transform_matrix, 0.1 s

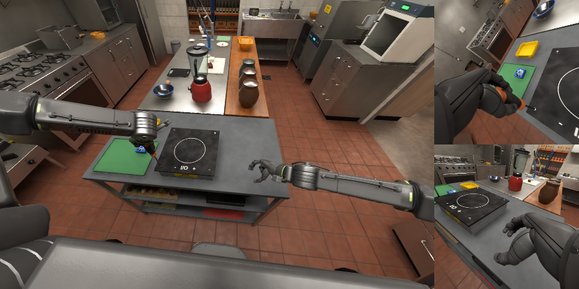R 418 -117 173, -13 51 -85, 97 25 1, 44, tips 12 11 104, 20 67 105, 5 68 105, -8 34 55, -18 33 50. L 464 320 250, 0 -1 -100, -50 -87 1, 24, tips 13 -20 104, 20 -55 105, 5 -58 105, -9 -36 47, -18 -35 43. Base. Head 6 52. Camera 128 7 721, 62 6 -78, 10 -99 0
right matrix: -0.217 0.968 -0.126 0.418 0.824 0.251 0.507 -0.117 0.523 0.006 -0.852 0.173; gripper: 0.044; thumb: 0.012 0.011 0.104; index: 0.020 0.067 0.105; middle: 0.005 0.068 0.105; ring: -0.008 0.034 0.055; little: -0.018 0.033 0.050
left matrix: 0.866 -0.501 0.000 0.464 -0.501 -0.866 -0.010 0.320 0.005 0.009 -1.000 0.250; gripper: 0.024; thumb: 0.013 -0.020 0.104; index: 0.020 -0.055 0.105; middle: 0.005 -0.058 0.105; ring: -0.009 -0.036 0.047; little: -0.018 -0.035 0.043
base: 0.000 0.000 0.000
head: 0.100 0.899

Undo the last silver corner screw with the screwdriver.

right matrix: -0.217 0.968 -0.127 0.418 0.825 0.251 0.507 -0.116 0.523 0.005 -0.853 0.173; index: 0.020 0.068 0.105; middle: 0.005 0.067 0.105
left matrix: 0.916 -0.402 -0.005 0.463 -0.402 -0.916 0.005 0.323 -0.006 -0.003 -1.000 0.250; gripper: 0.009; thumb: 0.014 -0.039 0.098; index: 0.019 -0.048 0.103; middle: 0.006 -0.047 0.101; ring: -0.009 -0.035 0.047
